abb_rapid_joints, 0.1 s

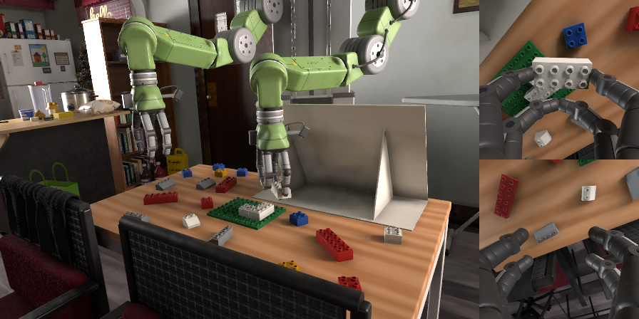R joints 31 -35 72 63 138 123 62, 374 -371 187, 1 0 -100, 72 69 1, 67, tips 19 -42 146, 18 41 147, -18 42 147, -18 -41 147. L joints -46 -6 33 64 35 -110 -78, 358 -87 91, 1 0 -100, 93 36 1, 56, tips 18 39 146, 18 -34 146, -18 -5 139, -18 5 139. Torso joints 828. Base. Camera 1111 11 358, -94 -22 -25, -21 98 -6
T_ROB_R: MoveAbsJ [30.8,-35.3,71.6,63.3,137.6,123.3,62.5], vmax, fine, tool0;
T_ROB_R: g_MoveTo 67.1;
T_ROB_R: Set_thumb [18.6,-41.8,146.5];
T_ROB_R: Set_index [18.4,41.4,146.7];
T_ROB_R: Set_middle [-18.4,41.5,146.5];
T_ROB_R: Set_ring [-18.4,-41.4,146.5];
T_ROB_L: MoveAbsJ [-45.9,-6.4,33.5,63.8,35.4,-110.4,-77.6], vmax, fine, tool0;
T_ROB_L: g_MoveTo 56.3;
T_ROB_L: Set_thumb [18.4,38.7,146.1];
T_ROB_L: Set_index [18.4,-33.7,146.2];
T_ROB_L: Set_middle [-18.4,-5.1,139.1];
T_ROB_L: Set_ring [-18.4,5.0,139.1];
Set_torso [828.4];
Set_base [0.0,0.0,0.0];

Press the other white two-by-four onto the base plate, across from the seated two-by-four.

T_ROB_R: MoveAbsJ [33.9,-35.2,72.3,63.0,136.4,124.6,61.9], vmax, fine, tool0;
T_ROB_R: g_MoveTo 67.0;
T_ROB_R: Set_thumb [18.6,-41.1,146.4];
T_ROB_R: Set_index [18.4,41.5,146.7];
T_ROB_R: Set_middle [-18.4,41.5,146.7];
T_ROB_R: Set_ring [-18.4,-41.4,146.7];
T_ROB_L: MoveAbsJ [-51.5,-2.6,30.8,61.3,34.5,-108.5,-88.4], vmax, fine, tool0;
T_ROB_L: g_MoveTo 41.9;
T_ROB_L: Set_thumb [18.4,-0.4,132.4];
T_ROB_L: Set_index [18.4,18.8,121.1];
T_ROB_L: Set_middle [-18.4,14.6,127.5];
T_ROB_L: Set_ring [-18.4,-14.7,127.5];
Set_base [0.0,0.1,0.0];
